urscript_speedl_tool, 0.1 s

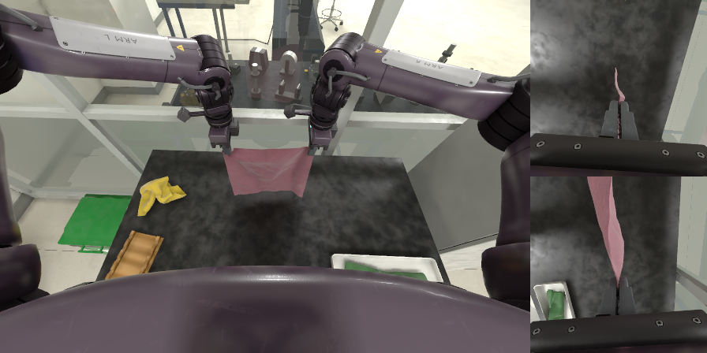R 145 491 399, -2 100 2, 6 -1 100, 2. L -117 485 399, 0 100 0, 2 0 100, 2. Base. Head 0 58. Camera 1622, 0 85 53, 100 0 0

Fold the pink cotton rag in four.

speedl(in_tool([-0.004, 0.000, -0.011, 0.02, -0.04, -0.04]), a=5) # right
rq_move(255) # right
speedl(in_tool([-0.005, 0.001, 0.005, 0.00, 0.00, 0.00]), a=5) # left
rq_move(252) # left
set_base([0.000, 0.000, 0.00])
set_head([0.00, 0.00])
